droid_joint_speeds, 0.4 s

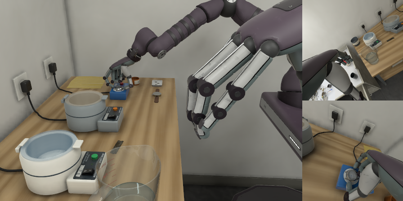R joints 15 49 23 84 -80 27 73, 801 -188 854, 6 24 -97, 97 -22 0, 28, tips 16 11 122, 15 73 122, 7 36 74, -9 33 65, -22 33 58. L joints -69 -30 -64 94 -47 62 0, 488 534 1118, 0 0 -100, -100 0 0, 114, tips 15 24 137, 21 -109 141, 4 -109 141, -13 -110 136, -28 -111 118. Torso joints 447. Camera 598 792 1259, 6 -91 -42, -100 -6 0

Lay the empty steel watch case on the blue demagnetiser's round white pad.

[-0.01, -0.03, 0.03, -0.01, 0.04, 0.05, -0.05, 0.73, 0.004, -0.002, -0.002, 0.000, 0.000, 0.000, 0.000, -0.001, 0.008, 0.000, -0.002, 0.008, 0.000, -0.001, 0.004, 0.00, 0.00, 0.00, 0.00, 0.00, 0.00, 0.00, 0.00, 0.000, 0.000, 0.000, 0.000, 0.000, 0.000, 0.000, 0.000, 0.000, 0.000, 0.000, 0.000, 0.000, 0.000, 0.000, 0.000]
